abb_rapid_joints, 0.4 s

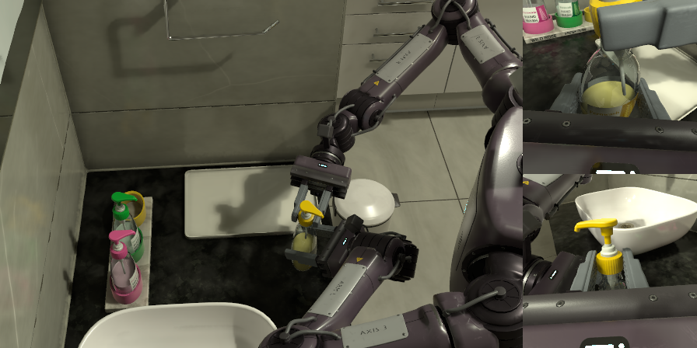R joints 98 60 -122 121 8 29 74, 415 13 998, 0 99 -16, 100 0 1, 30. L joints 76 29 -107 134 -42 -96 -37, 424 8 913, 93 -16 -34, -17 -98 0, 62. Torso joints 656. Base. Camera 225 827 2014, 22 -64 -73, -94 -33 0
T_ROB_R: MoveAbsJ [98.5,59.7,-122.2,121.1,8.0,29.0,74.0], vmax, fine, tool0;
T_ROB_R: g_MoveTo 30.5;
T_ROB_L: MoveAbsJ [76.4,29.4,-106.7,133.7,-42.3,-96.1,-37.5], vmax, fine, tool0;
T_ROB_L: g_MoveTo 62.3;
Set_torso [655.9];
Set_base [0.0,0.0,0.0];

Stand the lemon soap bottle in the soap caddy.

T_ROB_R: MoveAbsJ [93.6,59.9,-121.6,119.3,13.3,31.8,72.8], vmax, fine, tool0;
T_ROB_R: g_MoveTo 0.0;
T_ROB_L: MoveAbsJ [76.8,29.5,-107.1,133.8,-42.3,-96.2,-36.7], vmax, fine, tool0;
T_ROB_L: g_MoveTo 52.5;
Set_base [-0.2,0.0,0.0];
